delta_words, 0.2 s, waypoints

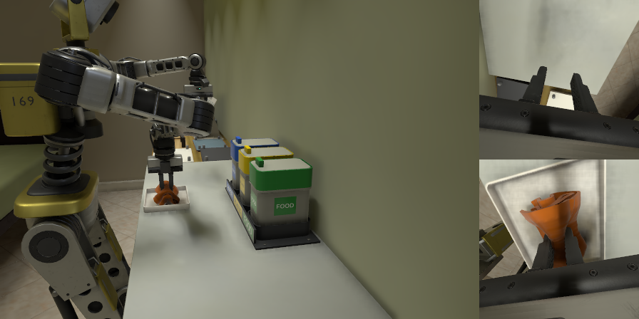R -245 418 1083, 0 100 0, 98 0 21, 17. L -164 205 1378, 0 100 1, -98 0 -21, 38. Base. Camera 457, 0 27 96, 100 0 0

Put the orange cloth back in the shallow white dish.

R down 6 tipaway 0 close 7 L right 0 tipaway 0 B500500500
